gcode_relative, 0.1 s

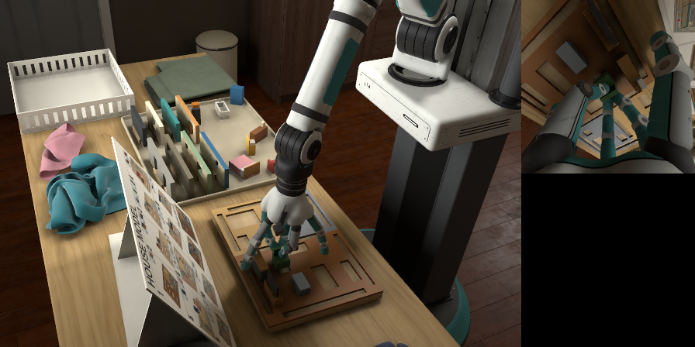R 537 244 73, 11 6 -99, -2 -100 -7, 6, tips 0 -11 146, 90 -29 145, 7 9 147, -7 9 147, -89 -29 145. Base. Camera 920 954 867, -34 -73 -60, -92 40 3

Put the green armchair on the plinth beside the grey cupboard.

G91 G1 X-1.2 Y0.1 Z-1.6 A-0.1 B0.2 C0.0 S0.0
